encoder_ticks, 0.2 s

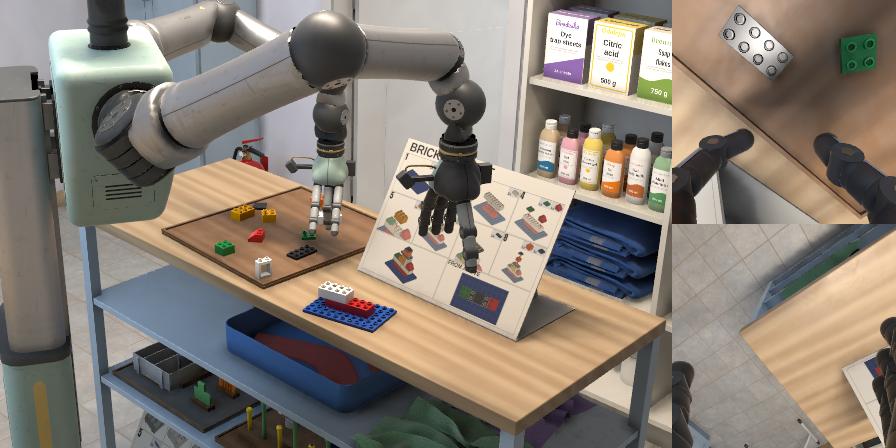R joints 132 40 -133 98 -72 28 51, 550 -301 1143, 0 0 -100, 0 100 0, 126, tips 0 -75 145, 23 74 147, 0 74 147, -23 74 147. L joints 97 49 -115 100 -70 2 26, 518 302 947, -1 -1 -100, 40 92 -1, 42, tips 0 30 145, 23 -103 129, 0 -29 146, -23 -102 129. Torso joints 823. Base. Camera -65 -1720 1835, 26 88 -39, 96 -28 1
3545,2503,531,3165,1231,2369,2626,126,0,-75,145,23,74,147,0,74,147,-23,74,147,3156,2609,736,3183,1256,2068,2343,42,0,30,145,23,-103,129,0,-29,146,-23,-102,129,823,0,0,2048

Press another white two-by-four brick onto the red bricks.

3544,2502,531,3165,1232,2368,2627,126,0,-75,145,23,74,147,0,74,147,-23,74,147,3158,2650,728,3128,1254,2080,2307,43,0,30,145,23,-103,128,0,-29,146,-23,-102,129,824,0,0,2048
